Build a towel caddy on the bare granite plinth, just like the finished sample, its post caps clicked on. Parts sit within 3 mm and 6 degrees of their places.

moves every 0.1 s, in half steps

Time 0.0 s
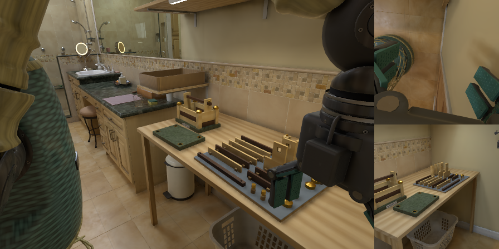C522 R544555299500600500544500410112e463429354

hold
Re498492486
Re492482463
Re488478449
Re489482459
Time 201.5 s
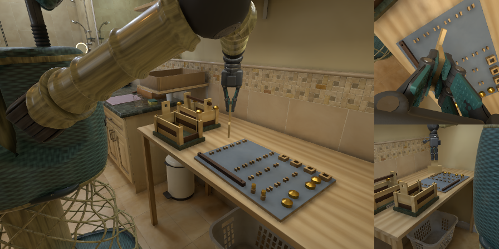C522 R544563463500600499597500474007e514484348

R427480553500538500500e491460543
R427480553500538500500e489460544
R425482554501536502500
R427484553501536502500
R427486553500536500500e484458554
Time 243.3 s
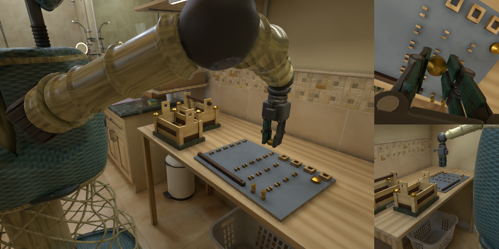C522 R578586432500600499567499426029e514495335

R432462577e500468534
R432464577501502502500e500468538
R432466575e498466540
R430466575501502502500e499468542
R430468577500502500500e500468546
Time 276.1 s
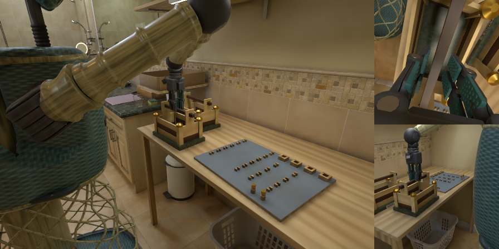C522 R486577515500600499578501562032e516481405

R510454484e496484470
R520450464e500486448
R535460440e503490423
R548472421e505498406
R551486412e507506399
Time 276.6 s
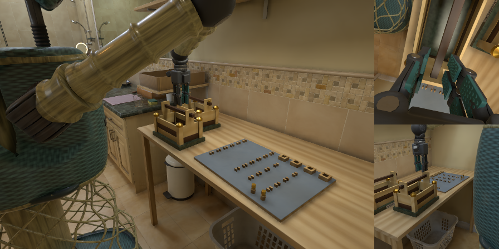C522 R494566500500600500578500562032e516478388

R553498409e505512399
R555506409e503518398
R555510409e499522399
R555512409e496522403
R555514409e493524406
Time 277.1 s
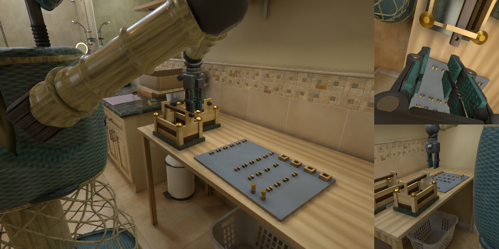C522 R509568475500600500578500562032e517483360

R553518409e489528407
R553520411e487532409
R553520411e484532413
R551522412e480532414
R552524414e478534419
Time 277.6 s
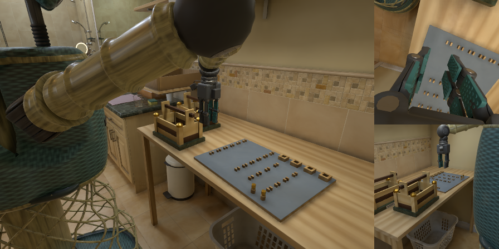C522 R524574450499600500578501562032e512492335

R554524413e477536421
R553524411e473536425
R551526412e472536427
R552528414e471536431
R553528416e471536438
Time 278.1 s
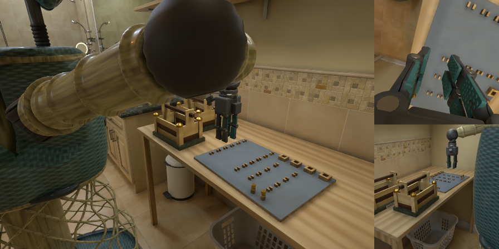C522 R538582426499600500578501562032e505502314

R554530413e467536437
R552530414e469536443
R551530416e471536449
R551534416e470534453
R551538416e471534457
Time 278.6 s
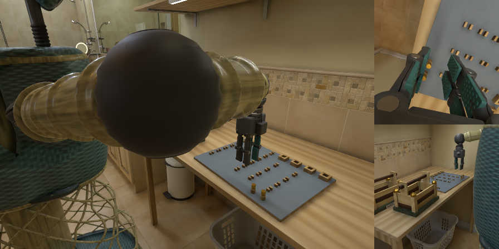C522 R552591402499600499578501562032e496512299

R551534418e473530461
R547536424499500498500e477528469
R540534436e481524475
R531530452e489518485
R521530466e492514490
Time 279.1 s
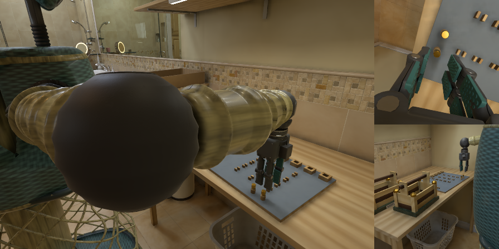C522 R563600384499600500578501562032e491519291

R509526482
R503520495
hold
hold
hold
hold
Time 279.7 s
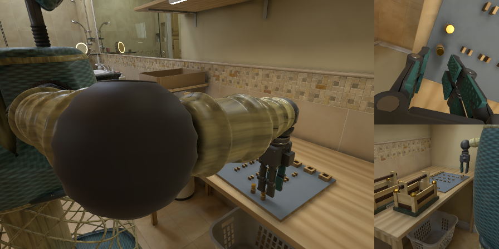C522 R564604383500600499578501562032e490521291

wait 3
R499498503
hold
hold
R501514502
R501528502
R500532500
R498526501
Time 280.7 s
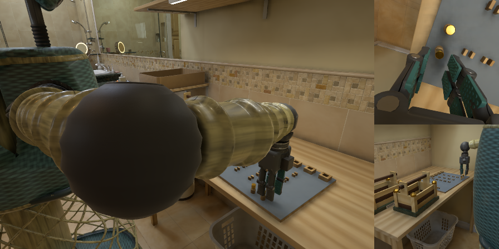C522 R564608383500600499578501562032e491522291

R498514501
hold
hold
hold
R499498503500500500468
hold
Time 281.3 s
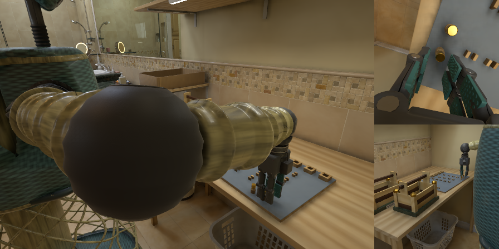C522 R564610383500600499578501562031e492522291

hold
hold
R500500500
hold
R500490500
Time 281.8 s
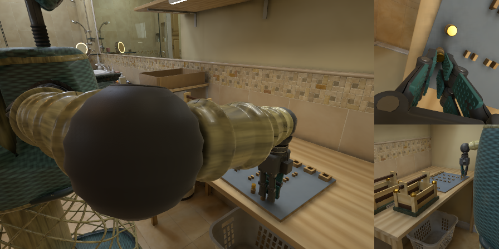C522 R564610383500600499578501562012e492522292

R500476500
R499464503e494496496
R499458503e494494496
R494458513e501490504
R483460531
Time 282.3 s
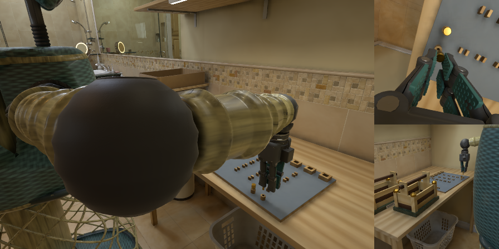C522 R563600385500600499578501562012e491520291

R470460552
R461458569
R457458581e526470536
R452460587e531472543
R451462587e529466545
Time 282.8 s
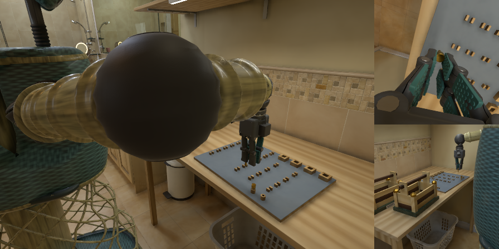C522 R552590405500600499578501562012e496513299

R451462587e531464551
R451462589501500502500e532464555
R453464589e532464559
R451468589e530464562
R451468589e530464566
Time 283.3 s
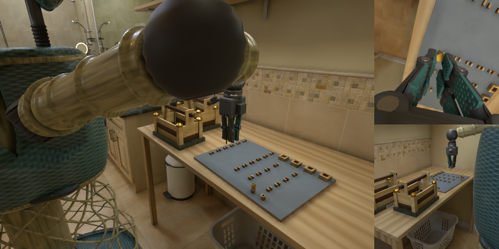C522 R539580429500600499578501562012e505502314

R451466589e529462570
R451468589e527464571
R451470589e525462576
R449472590e524464581
R452472591e521468579
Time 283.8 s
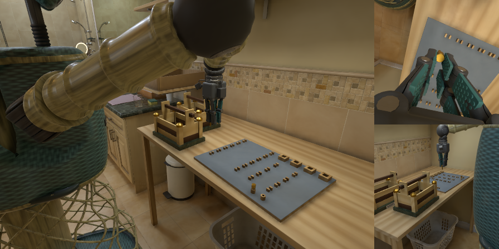C522 R526572454500600499578501562012e512492334

R452474591e520470586
R452474591e515468592
R449476590e511468593
R452480587500500500500e509474587
R458486577e509482579
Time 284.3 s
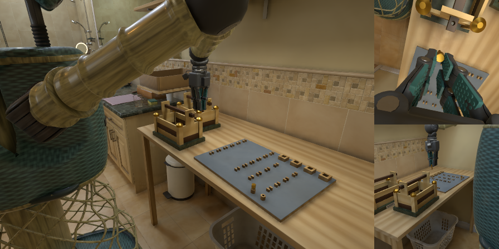C522 R513566478500600498578501562012e516483358

R466492564
R474500548
R483510531
R492518513
R499518503
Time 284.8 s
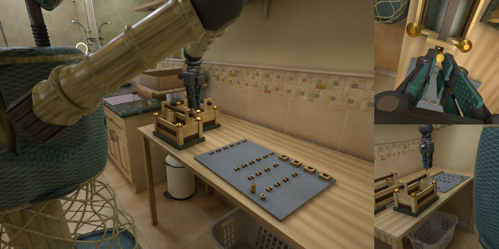C522 R508567487500600498578501562012e517481371

hold
hold
hold
R500502500
R500506500
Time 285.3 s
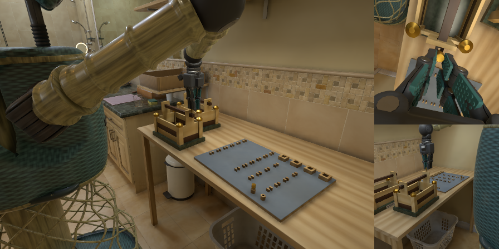C522 R508569487500600499578501562012e518481371

R498508501
R498508501
R500510500e506512500
R500512500e506514500
R500512500e504508501
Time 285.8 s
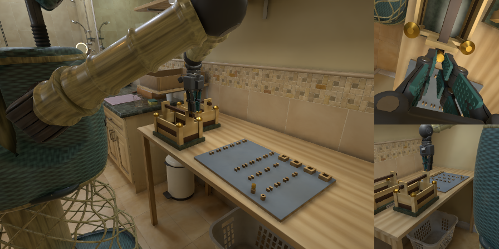C522 R508572487500600499578501562012e519483371

R498510501e503504503
R498510501e503504503
R498512501e501504504
R498510501
R498510501
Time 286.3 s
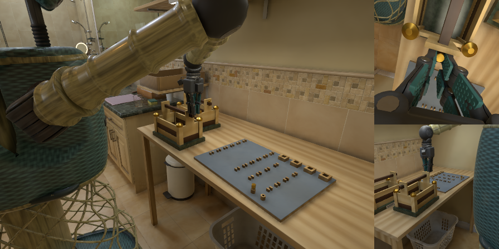C522 R507575487500600499578501562012e519484372

R498508501
R500506500
hold
hold
hold
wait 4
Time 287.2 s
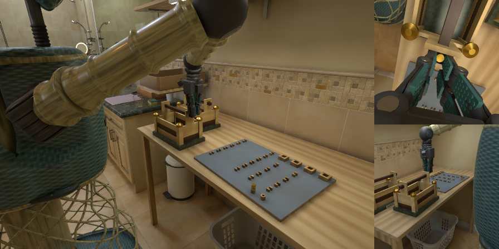C522 R507576487500600499578501562012e519485372

R500502500500500500520
hold
R500500500
hold
R500494500
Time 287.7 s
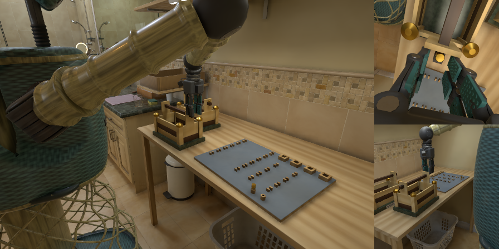C522 R508576487500600499578501562032e519485372

R500482500
R500470500
R502464493
R510468480e495496470
R522480457e496506449
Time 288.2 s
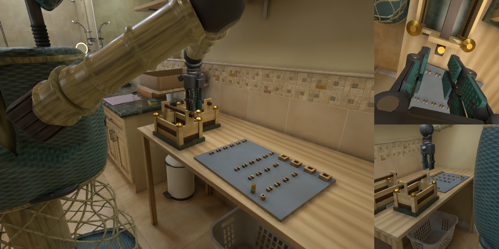C522 R509569485500600499578501562032e518482369

R533494435e494512430
R541506419e491520415
R543516412e489526409
R544522410e487530409
R547524411e484530413
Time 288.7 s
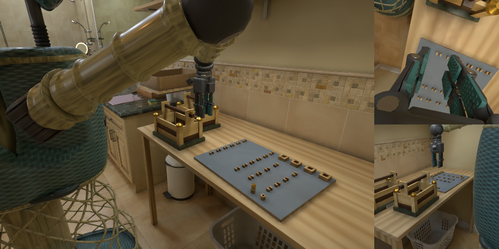C522 R518570466500600499578501562032e515488346

R545528412e483534415
R545530412e482538418
R545532412
R546534414
R544534414e474538426
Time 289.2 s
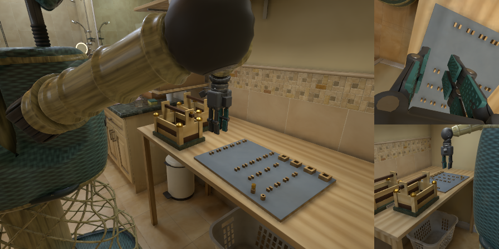C522 R532580439499600499578501562032e509498324

R544534414e473542429
R544536414e470538434
R544540416e471540436
R544540416
R541542419499500498500
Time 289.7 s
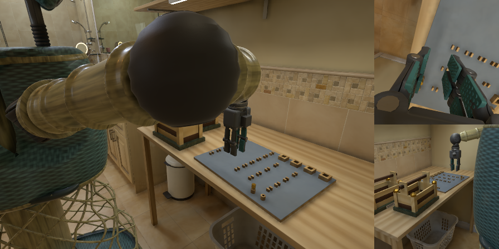C522 R543589418499600499578501562032e501509306

R539542426
R533540435
R526538450e482530470
R516534465
R509530482
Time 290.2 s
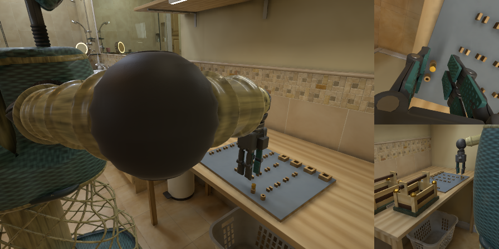C522 R552601399500600499578501562032e495517296

R503522497
R499510503
hold
hold
hold
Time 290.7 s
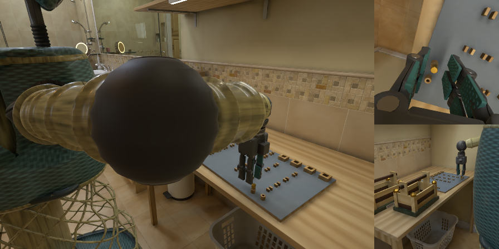C522 R552604398500600499578501562032e496517297

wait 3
R499498503
hold
hold
R500514500
R500528500
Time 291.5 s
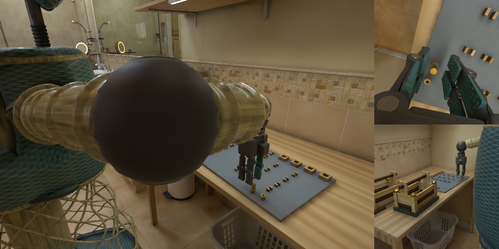C522 R552606399500600499578501562032e496517297

R500532500
R500526500
R499514503
R499502503
hold
